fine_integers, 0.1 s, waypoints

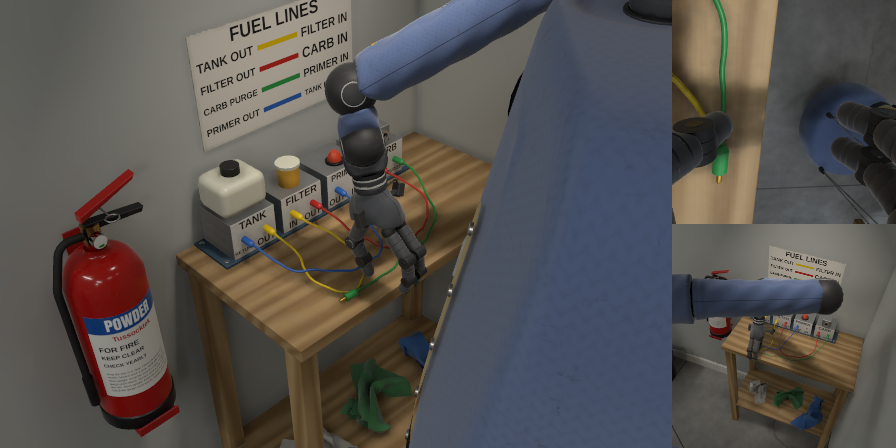R 415 -585 56, -20 7 -98, -92 33 21, 78, tips 0 -51 176, 15 50 178, -15 50 178. Base. Camera 64 424 919, 34 -75 -57, -92 -39 -4
41516,-58460,5587,17307,-24536,-2584,7839,0,-5127,17616,1517,4960,17787,-1517,4963,17782,0,0,0

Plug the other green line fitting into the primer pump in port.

41489,-58387,3716,17309,-24559,-2492,7869,0,-5148,17616,1517,4885,17801,-1517,4992,17784,-7,-3,0
